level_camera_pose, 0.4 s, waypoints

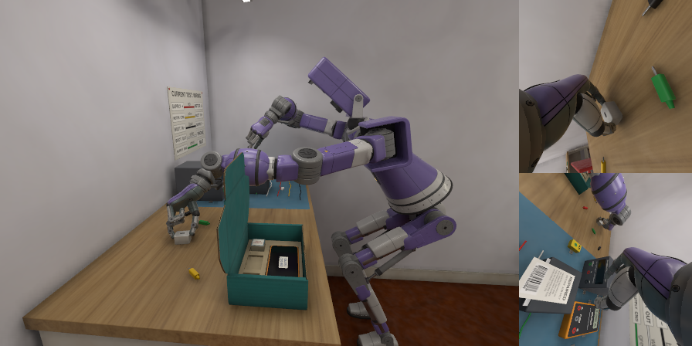R -33 180 1126, -47 85 25, -47 0 -88, 28, tips 15 17 124, 15 76 125, 6 43 74, -10 40 66. L -228 349 677, 12 76 -64, 99 -12 5, 22, tips 15 -21 124, 15 -73 125, 6 -44 68, -10 -40 60. Base. Camera 375, -1 25 97, 100 2 0
R492545532453585525453500412028t500500500i500500500m500500500r500500500 L443587419512576436599488505022t500500500i500500500m500500500r500500500 B500500500

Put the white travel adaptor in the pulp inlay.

Rt500501500 L443580421512576436599488505007t501486497i502513497m500500497r500499497
